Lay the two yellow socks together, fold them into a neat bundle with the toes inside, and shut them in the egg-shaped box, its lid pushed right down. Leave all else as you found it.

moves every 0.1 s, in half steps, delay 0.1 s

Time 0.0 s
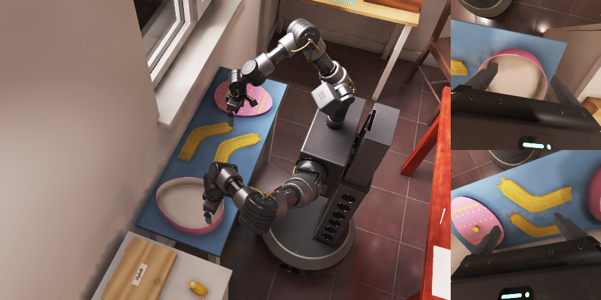C556 R511845526500600500459500409110e574755552 L489868423500600500459500409110e524774377

hold
E490503
E465510
E431520
E402529
E385534
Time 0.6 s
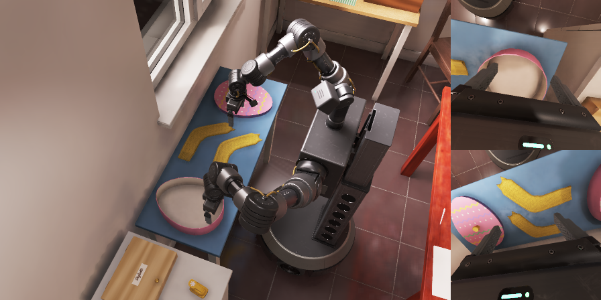C556 R511845526500600500459500409110e574755552 L489868423500600500459500409110e524774377

E389533
E412526
E446516
hold
hold
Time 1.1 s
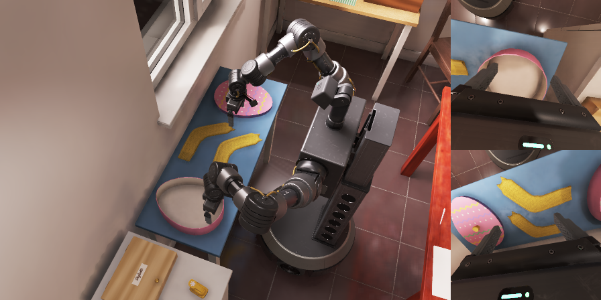C556 R511845526500600500459500409110e574755552 L489868423500600500459500409110e524774377

hold
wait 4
R500496500 L500496500
R500490500e500490500 L500490500e500490500
R500482500e500480500 L500482500e500480500
R500474500e498472501 L500474500e498474501
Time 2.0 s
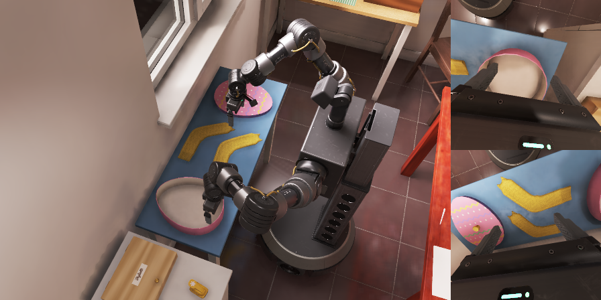C556 R511844526500600500459500409110e574753552 L488867423500600500459500409110e524772377

R501468502e500468500 L503468501e500468500
R500462500e500462500 L501462502e500462500
R502456499e502456499 L500454500e500456500
R502450499e502452499 L500448500e502452499
R501442502e504450500 L500442500e504448500
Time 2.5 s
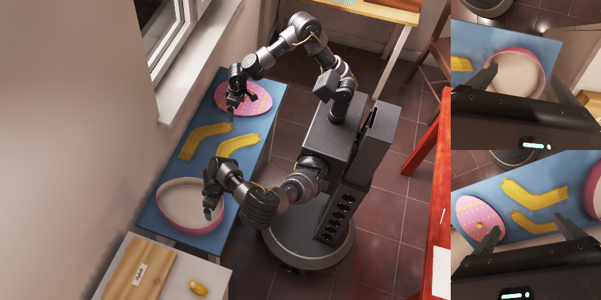C556 R511834526500600500459500409110e574743552 L489857423500600500459500409110e524762377

R501444502e503452501 L500446500e504450500
R500452500e500454500 L500454500e500454500
R500456500e500456500 L501456502e500456500
R500456500e500456500 L500454500e500454500
R500454500e500456500 L500454500e502454499
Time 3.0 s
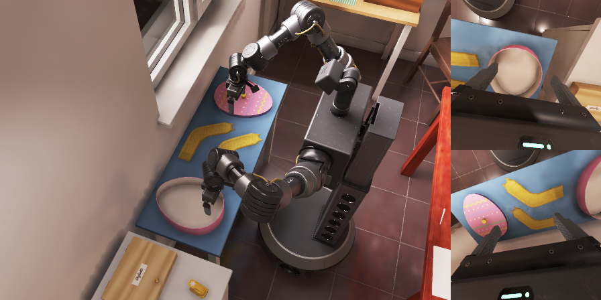C556 R511821526500600500459500409110e575731552 L489845423500600500459500409110e525750377

R500456500e500456500 L502456499e500456500
R500456500e500456500 L501456502e500456500
R500458500e500456500 L500458500e498458501
R500456500e500454500 L500456500e500456500
R501456502e500454500 L500456500e500456500
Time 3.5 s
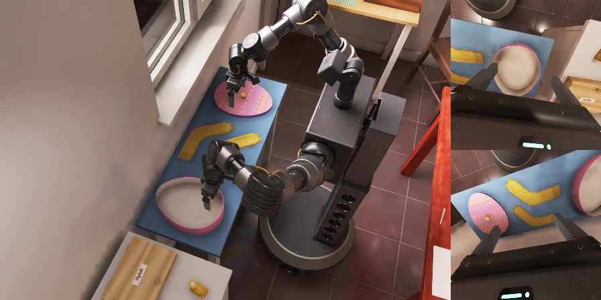C556 R511810526500600500459500409110e574720552 L489834423500600500459500409110e525739377

R501458502e500456500 L500456500e500456500
R500454500e500456500 L500454500e500456500
R500454500e500456500 L500454500e500456500
R502456499e500456500 L501456502e500456500
R502458499e500456500 L501458502e500456500
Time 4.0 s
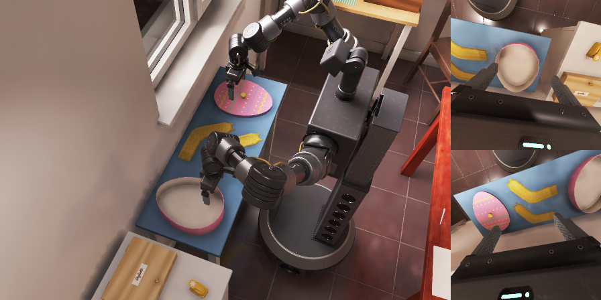C556 R511799526500600500459500409110e574709552 L488822423500600500459500409110e525727377

R500458500e500456500 L500458500e500456500
R501458502e498456501 L500458500e500456500
R501454502e500456500 L500454500e500456500
R500454500e500456500 L502454499e500456500
R500456500e500456500 L502456499e499456498
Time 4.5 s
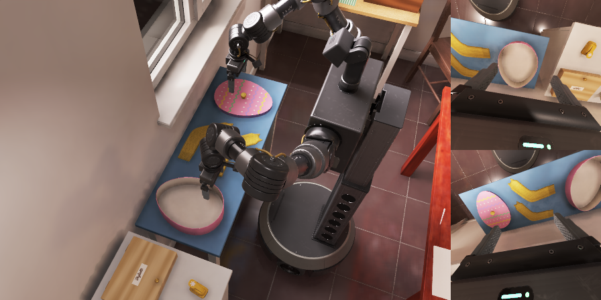C556 R511788526500600500459500409110e575698552 L488811423500600500459500409110e525716377

R500456500e500456500 L503456501e500456500
R500456500e500456500 L501456502e498456501
R500456500e500456500 L498454501e500456500
R500456500e500456500 L500456500e500456500
R500454500e500456500 L500454500e500456500
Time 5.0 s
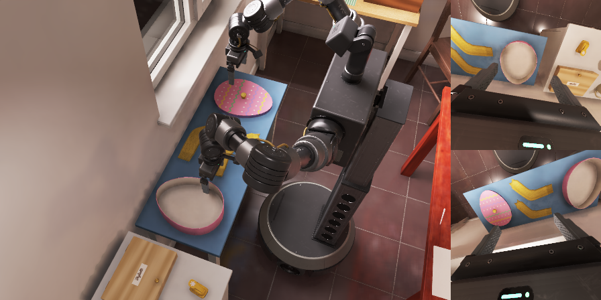C556 R511777526500600500459500409110e574687552 L489800423500600500459500409110e525705377

R503456501e500456500 L500456500e500456500
R503458501e500456500 L500456500e500456500
R500456500e500456500 L500456500e500456500
R500454500e500456500 L501456502e500456500
R500456500e500456500 L501456502e500456500
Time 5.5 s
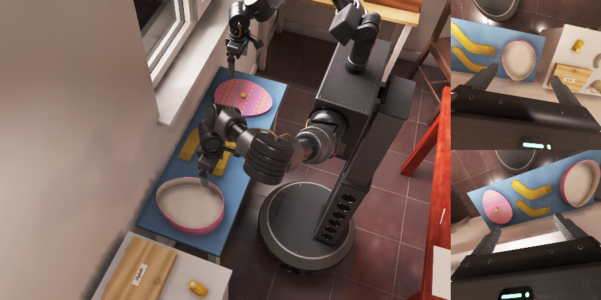C556 R511766526500600500459500409110e574675552 L489789423500600500459500409110e525694377

R501456502e500456500 L502456499e500456500
R500456500e500456500 L500456500e500456500
R500456500e500456500 L500456500e500456500
R500460500e498458501 L500460500e498458501
R501464502e496458502 L500464500e496460500
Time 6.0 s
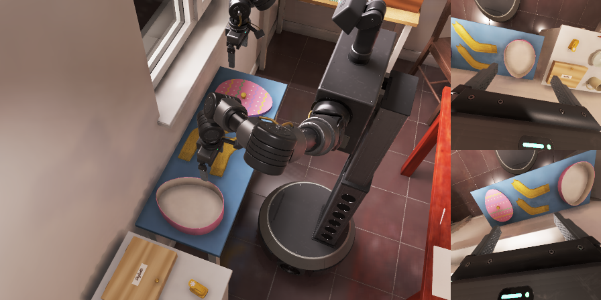C556 R511755526500600500459500409110e574664552 L489778423500600500459500409110e525683377

R500472500e495462502 L500470500e493466499
R500478500e496472502 L501478502e496474500
R500486500e500484500 L500486500e500484500
R503492501 L502492499
hold
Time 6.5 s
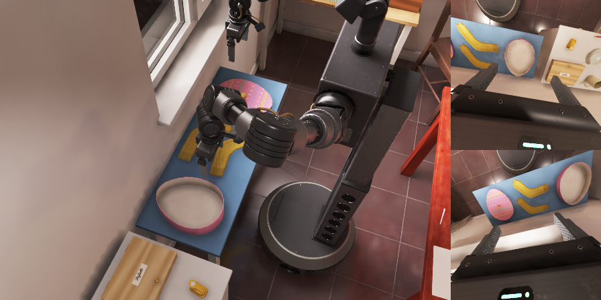C556 R511749526500600500459500409110e574659552 L488772423500600500459500409110e524677377

hold
R500498500
hold
hold
L498500501
L496502502503502501500
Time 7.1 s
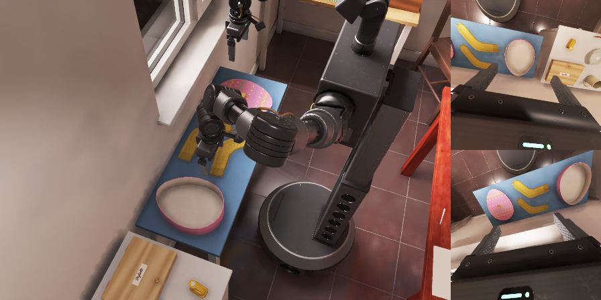C556 R511749526500600500459500409110e574659552 L489772423500600500459500409110e524677377

L491508504506504504500
L484514507510508509500
L474520510516512512500
L466526513520514515500
L459532516524516520500
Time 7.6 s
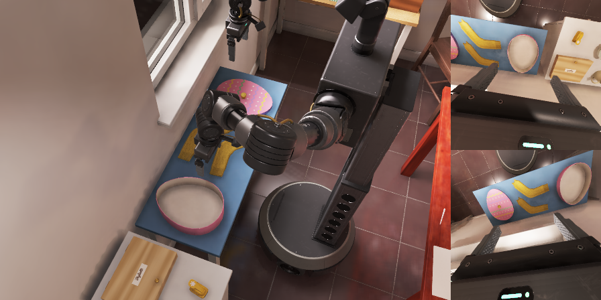C556 R511749526500600500459500409110e574659552 L484775425494599509453505412110e523684371

L454536519527516525500
L445536520529516531500
L442536522529514535500
L439536521529510540500
L437538517526506543500
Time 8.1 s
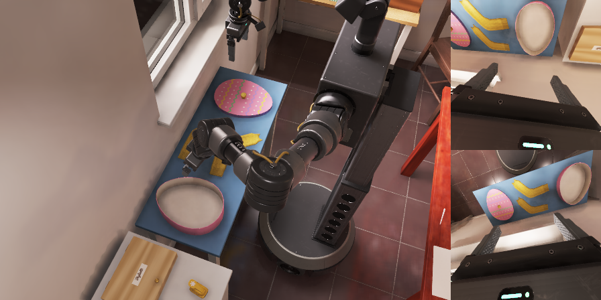C556 R511749526500600500459500409110e574658552 L471785430474590534439512421110e525707356

L436538513522500545500
L438540508520496544500
L443542504514490542500
L448546497511484539500e530648484
L457548491507480534500e535650495
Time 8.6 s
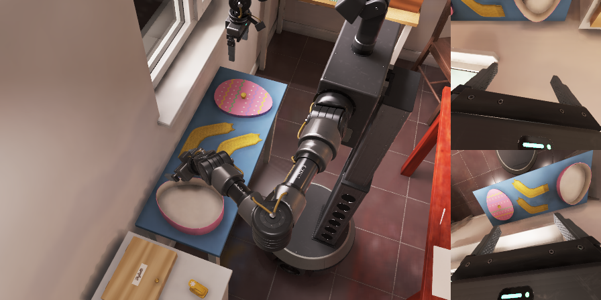C556 R511749526500600500459500409110e574658552 L456795432444569546438502421110e530740348

L466552489502476530500e539654504
L476556486497474523500e536638517
L486560489496474515500e534626527
L493560490493476510500e534612531
L500558491494478505500e534600533
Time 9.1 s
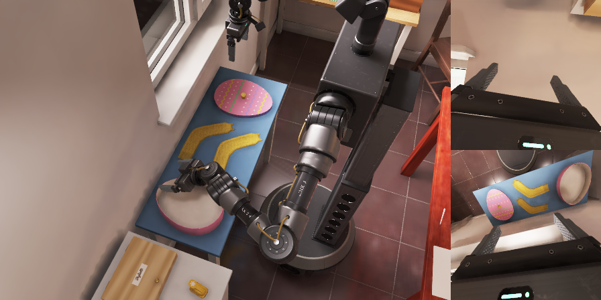C556 R511749526500600500459500409110e574658552 L449809428423555532456491411110e539774352

L508556494492480501500e533588534
L514552496493482499500e528574533
L513542499494486496500e523560531
L511532500494490496500e518544525
L509522500497492497500e513530518
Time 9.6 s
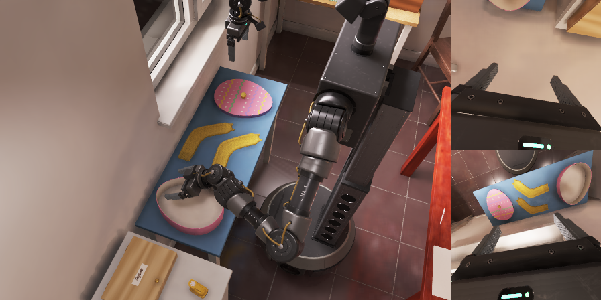C556 R511749526500600500459500409110e574658552 L451822427420557517470486406110e545791360

L505514502
hold
hold
hold
L503500501
L508508503499498498500
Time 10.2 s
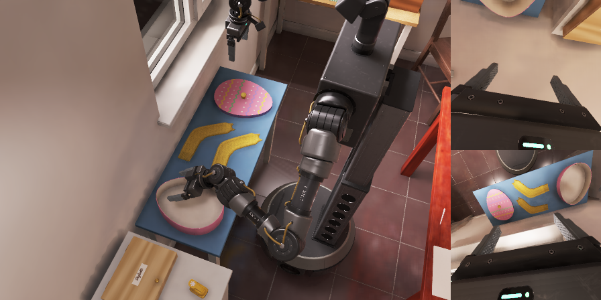C556 R511749526500600500459500409110e574658552 L452824427420558514472485405110e546793361

L522526505496496495500
L542550512492492488500e527542525
L565576519489490481500e542562540
L587590529489490474500e555574554
L612602540487490466500e567580567
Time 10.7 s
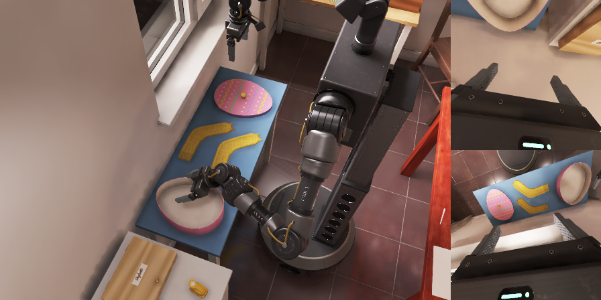C556 R511749526500600500459500409110e574658552 L462836430425566506476482405110e554804369

L634602550487492460500e577578580
L651596560488494453500e581574589
L662584568490498448500e583566592
L660566573492504449500e578554592
L645546571496506451500e571542586
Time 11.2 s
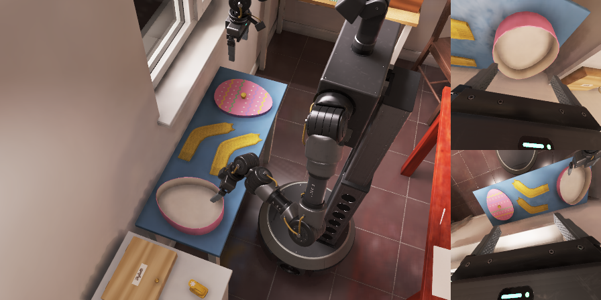C556 R511749526500600500459500409110e574658552 L498859444456589496473482405110e574821389

L624528561497508460500
L594516548499506468500
L560508530500504480500
L525502513500502491500
hold
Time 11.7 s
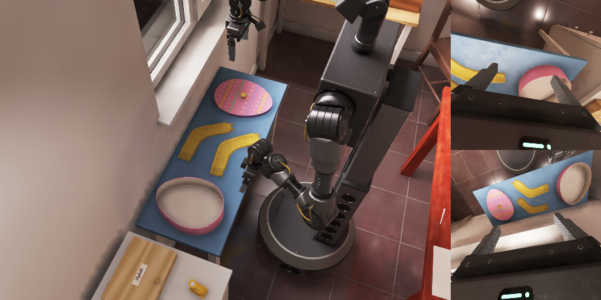C556 R511749526500600500459500409110e574658552 L522865456481598496464490407110e584826401

hold
hold
hold
R500500500
R498506496498502501500
R495516489496506502500
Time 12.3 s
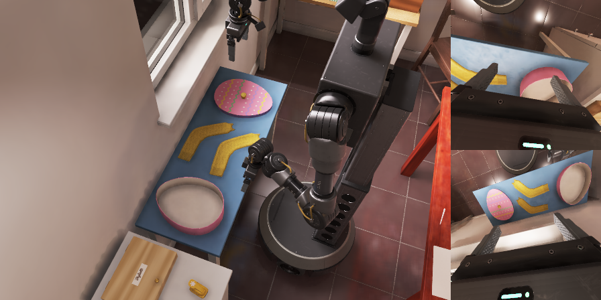C556 R511749525499600499458499409110e573659552 L522865456482598496464490407110e584826402

R491528480492512501500
R486540469487518501500
R483550457481524502500e462530523
R485560446477530502500e458538528
R486566434471536500500e451548533
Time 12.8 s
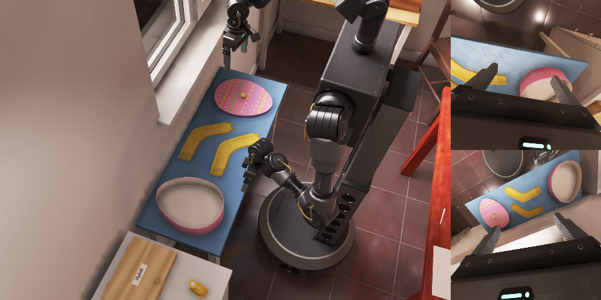C556 R508760517497599488444488418110e565665557 L522865456482598496464490407110e584826401

R487568421466542498500e445560538
R491568410460550494500e442570541
R493564400454556490500e441580544
R497554394449562483500e442590546
R499544389443570475500e443600545
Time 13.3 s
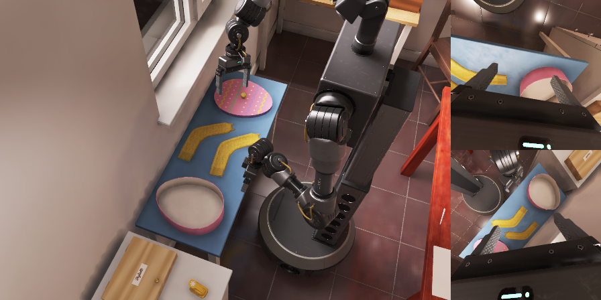C556 R506777491491588453411472465110e551683566 L522865456482598496464490407110e584826401

R501530390439574466500e449608542
R500518393436576459500e453618541
R497506400432578449500e459626540
R493494416430580441500e468626536
R489486431428580436500e477628532
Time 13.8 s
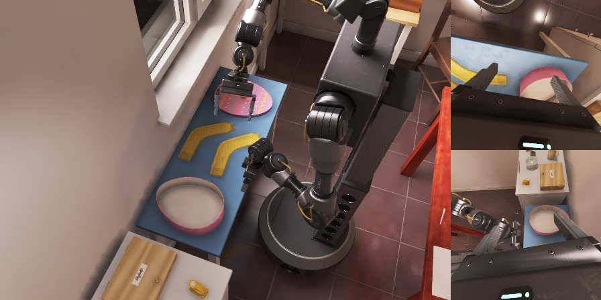C556 R505780468480560423405507531110e540712576 L522865456482598496464490407110e584826401

R485480446428578431500e485628526
R479478463427574430500e493632523
R474480481428568427500e501626517
R472486497431564428500e508616518
R472494510434560431500e513610510
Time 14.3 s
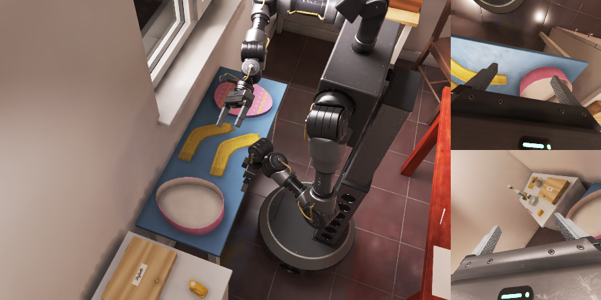C556 R499776460454529416463580548110e539742581 L522865456482598496464490407110e584826401

R473498519437554436500e517600508
R475502522442548443500
R478510525449542450500
R483512525459536457500
R486512524467530464500e515548500
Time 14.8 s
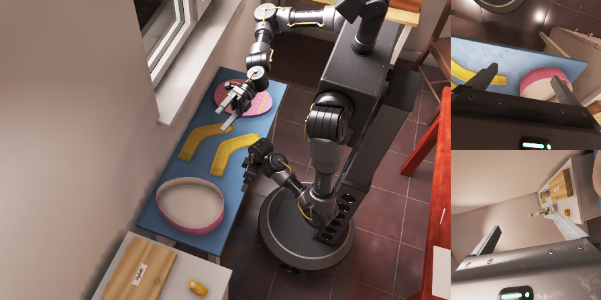C556 R493777466433519428521598507110e543764582 L522865456482598496464490407110e584826402

R491510519473522475500e513534499
R495508513482514484500
R497504508491508491500
hold
hold
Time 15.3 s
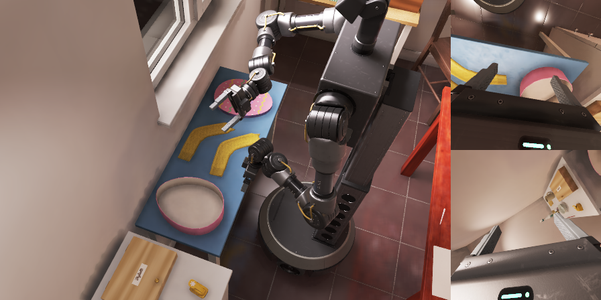C556 R492779469428520434535593490110e545769582 L522865456482598496464490407110e584826402

hold
R500498500498500501500
R498498501495502498500
R496496506490508493500
R490494513484514488500e514534496
R487494521474520481500e521552493
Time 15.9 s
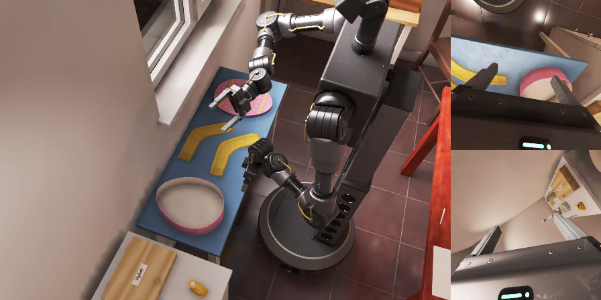C556 R491778470426519435537592484110e546773582 L522865456482598496464490407110e584826401

R482496534466528473500e529566491
R479500547459534468500e536574488
R477510561452540462500e548584485
R478526578448546457500e557590481
R481542594446552452500e566594477
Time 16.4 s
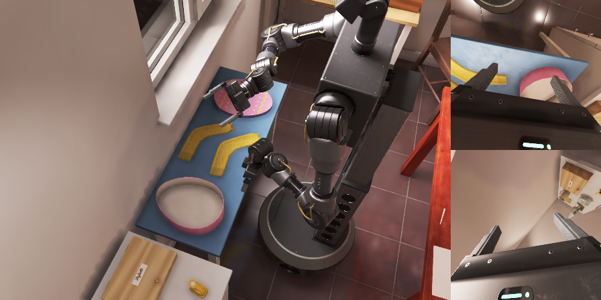C556 R486779481415521451549567444110e557792579 L522865456482598496464490407110e584826402

R489562608443558446500e576594473
R500580618442562445500e585592471
R515600627443564442500e594586469
R534618630445566441500e598578469
R553630630450570441500
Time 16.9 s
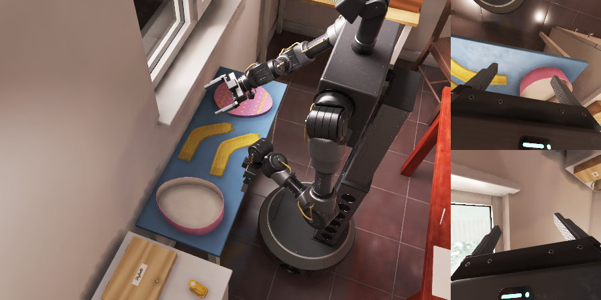C556 R486799509413546480526508404110e580815570 L522865456482598496464490407110e584826402

R573636621454568442500
R592634612458566444500
R605630598463564446500e599540471 L500500500
R610616585469560450500e588528481
R608602570475552454500e579522480
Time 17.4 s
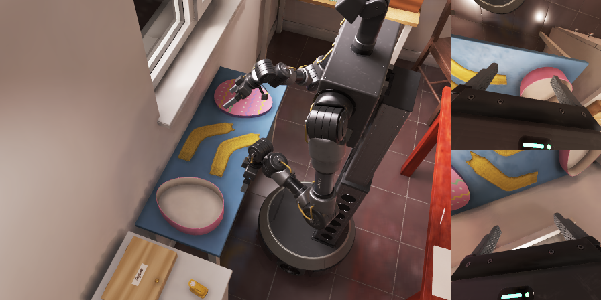C556 R508832537440580500465473410110e606828562 L522865456482598496464490407110e584826402

R600584556480544461500e567516483
R587566542486538469500e555510486
R568546529491528475500e542506492
R546530519495518485500e524502496
R521514508499508492500
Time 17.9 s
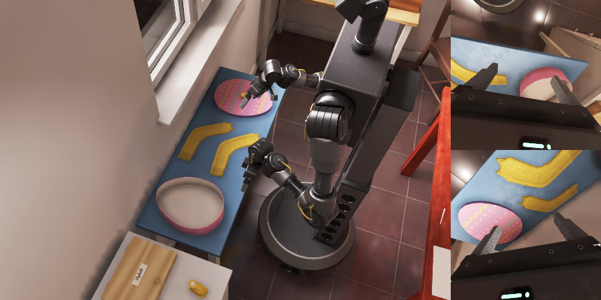C556 R531850549466594503430476433110e619830558 L522865456482598496464490407110e584826402

hold
R498500501
hold
hold
R519506489499506494491 L498500510504502500491
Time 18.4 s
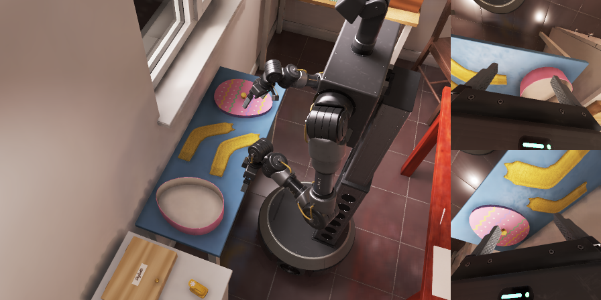C556 R531851549467594503429478433110e620830558 L522865456482598496464490407110e584826402

R538516477498512490475 L494500520509504500475
R559526465497518484500 L490500533511504500500
R573530457495524478460 L488498542511506500476
R583534450494526476460 L485498546508506499500
R586536447491526475460 L485498546507504497483
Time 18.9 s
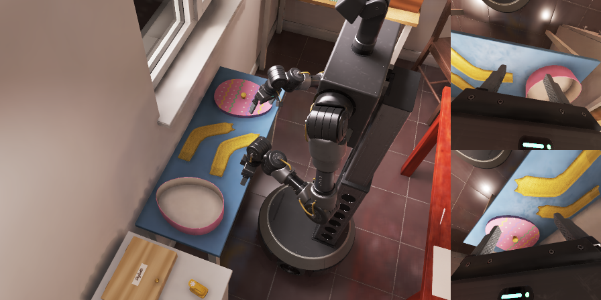C556 R544856542480598505418486445104e625830561 L520865463482598504460497408069e586828411

R584534447491524475460 L486500543506504495500
R576530449492524477463 L487498541506504495491
R561526460494518483500 L489498534
R544520472494514487500 L492498526501502497500
R526510484 L496500515500502496500
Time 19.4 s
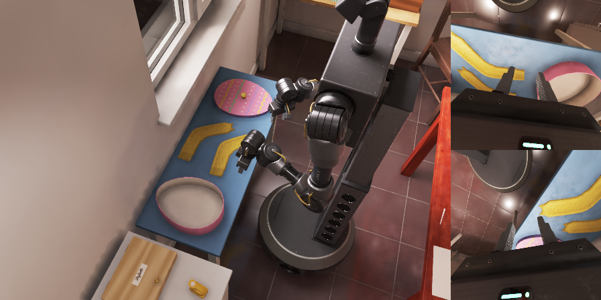C556 R563864530499600501407499463046e633831557 L517864473486599509457502410046e583830421

hold
L500500500500500500500
hold
hold
hold
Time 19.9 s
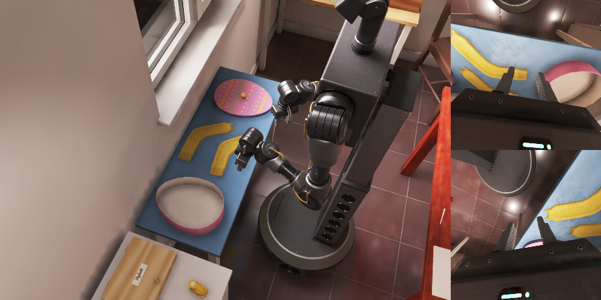C556 R564864529500600500407500464046e634831556 L517864474487599509457503410046e582830422

B504500501
B516500503
R496500502499500498500 B531500506
B544500508
R489504505 B550500509
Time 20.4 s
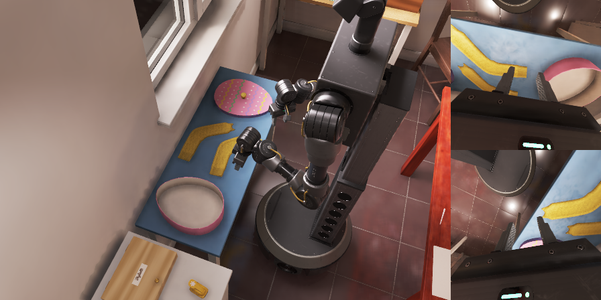C556 R557864531500600500407500463046e622831561 L510864476486599510458503409046e572830426

B550500509
B542500508
B529500506
B513500503
hold
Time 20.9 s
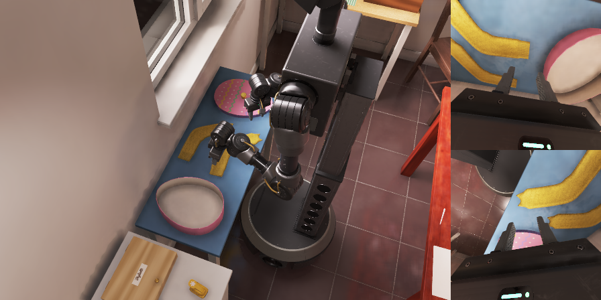C556 R534864539501600500408501461046e603831569 L488865483487599509460503408046e556830433

hold
hold
hold
hold
hold
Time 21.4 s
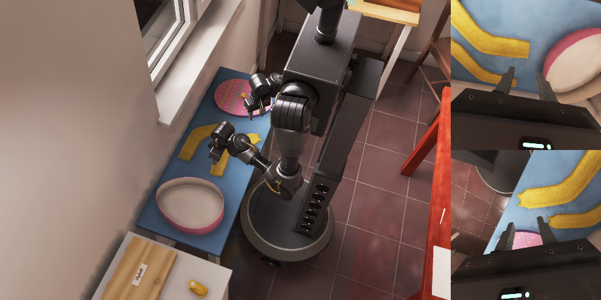C556 R535864539500600500408500461046e603831569 L489864482487599509460503408046e557830433

hold
hold
hold
hold
R483514507500502500500 L481512512
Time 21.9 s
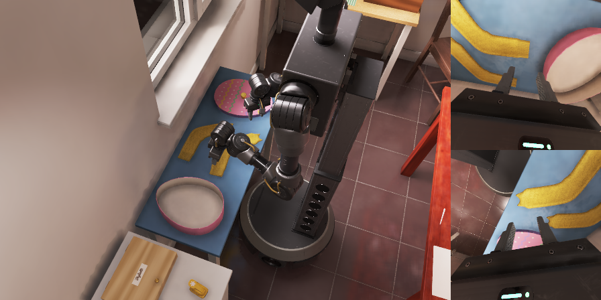C556 R535864539500600500408500461046e603831569 L489864482487599509460503408046e557830433

R467528513500506500500 L463526526501500502500
R447542523500510500500 L441542541500502504500
R434550529500512500500 L428550551500502506500
R426556532500514500500 L417556557501502508500
R426558530500514500500 L417556557501502508500
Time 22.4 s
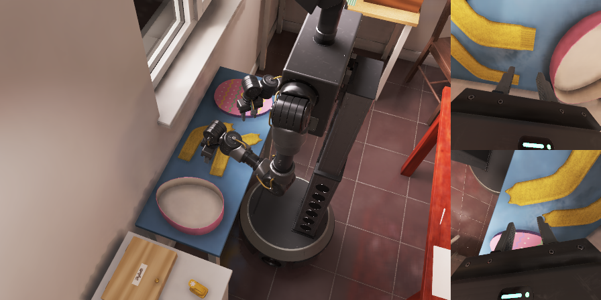C556 R524873543501600500405501467046e595831565 L477873491484598509459502409046e545831441

R428558531501514502500 L418556554500502506500
R430560530501512502500 L418556554502502506500
R436566528501510502500 L419562552502500506500
R444568522501508502500 L425566545502500506500
R463564515 L438562533
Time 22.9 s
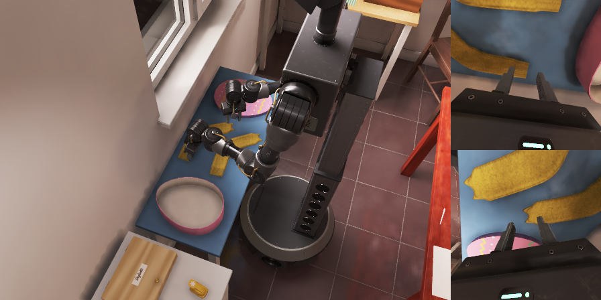C556 R506889551501600500403501478046e581830560 L456889504479597510458500409046e527828454

R480552508 L454552520
R491532504 L474532510
R496516501 L489514504
L496504501
hold
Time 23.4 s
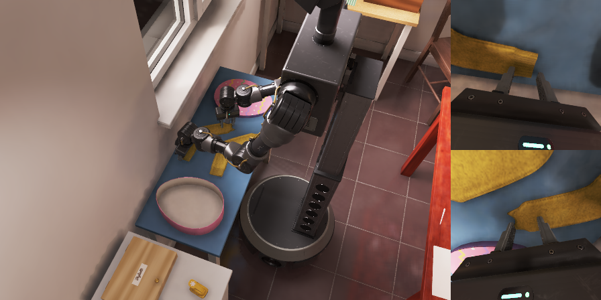C556 R502899553500600500402500479046e578829559 L448898508478597510458500409046e521825459

hold
hold
R500502500 L500502500
R500506500 L502506499
R498510501 L502510499
R498512501 L500512500
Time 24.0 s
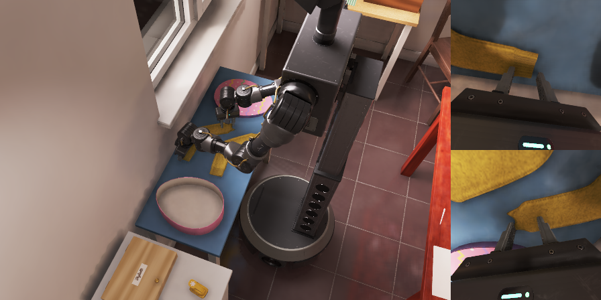C556 R502900553500600500402500479046e577829558 L448899508478597510458500409046e520825459

R498512501 L499512498500498500500
R498510501500498500500 L499512498
R500510500 L502512499
R500500500500500500500 L500500500
hold
